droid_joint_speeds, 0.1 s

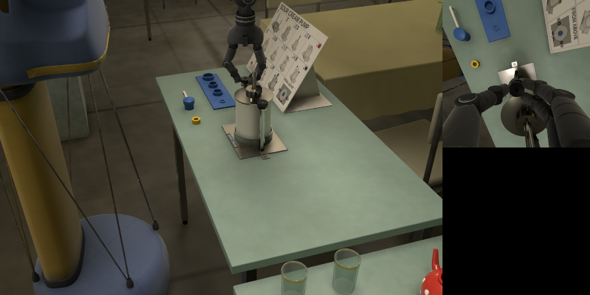R joints 114 23 -130 124 -53 2 -165, 594 -84 188, 0 0 -100, 98 -19 -1, 23, tips 0 -25 177, 15 21 178, -15 20 178. Torso joints 786. Base. Camera 336 -1520 876, 10 83 -55, 99 -14 -3

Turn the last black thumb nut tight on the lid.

[-0.01, 0.02, 0.02, 0.00, -0.02, 0.00, 0.21, 0.87, 0.000, 0.000, 0.000, 0.000, 0.043, -0.008, 0.000, -0.013, -0.009, 0.000, 0.000, 0.000, 0.00]
